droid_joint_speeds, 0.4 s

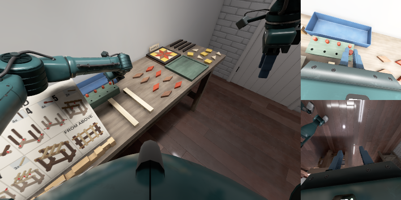R joints 125 55 -114 95 -76 108 -23, 438 -353 1129, -13 -22 -97, 86 -52 0, 51. L joints 86 17 -108 65 49 -78 105, 661 211 927, 50 50 -71, 71 -71 0, 14. Torso joints 424. Base. Head 0 48. Camera 108 0 1350, 67 0 -74, 0 -100 0

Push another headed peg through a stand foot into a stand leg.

[0.00, 0.00, 0.00, -0.01, 0.00, 0.00, 0.00, 0.54, 0.37, 0.09, 0.09, 0.22, 0.21, -0.24, -0.16, 1.00, -0.002, 0.000, 0.000, 0.000, 0.00, 0.00]
